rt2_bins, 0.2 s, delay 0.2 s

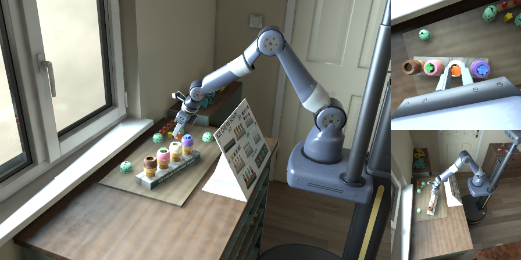R 652 106 182, 42 1 -91, 3 -100 0, 25. Base. Camera 34 1418 900, 34 -83 -44, -92 -39 2

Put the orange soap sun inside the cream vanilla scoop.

0 128 128 125 127 129 129 207 128 128 128
